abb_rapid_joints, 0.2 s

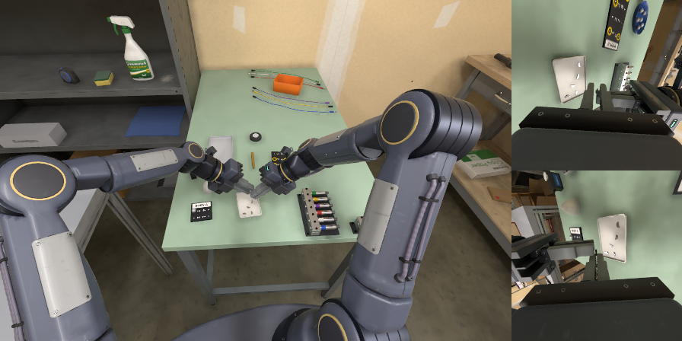R joints 4 32 -7 105 40 49 -32, 472 -126 80, 10 70 -71, -10 -70 -71, 2. L joints -2 56 28 84 4 41 7, 498 -110 81, -10 -70 -71, -10 -70 71, 10. Torso joints 476. Base. Camera 50 -20 669, 65 -17 -74, -25 -97 0
T_ROB_R: MoveAbsJ [4.0,32.3,-7.1,104.9,40.2,48.7,-31.5], vmax, fine, tool0;
T_ROB_R: g_MoveTo 1.9;
T_ROB_L: MoveAbsJ [-1.6,56.2,27.6,83.8,4.0,41.3,7.4], vmax, fine, tool0;
T_ROB_L: g_MoveTo 10.4;
Set_torso [475.8];
Set_base [0.0,0.0,0.0];

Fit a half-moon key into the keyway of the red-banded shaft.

T_ROB_R: MoveAbsJ [3.8,30.6,-7.8,104.9,37.9,50.0,-31.8], vmax, fine, tool0;
T_ROB_R: g_MoveTo 0.0;
T_ROB_L: MoveAbsJ [-3.0,54.6,26.0,83.9,4.2,41.6,10.6], vmax, fine, tool0;
Set_base [-0.1,0.2,0.0];
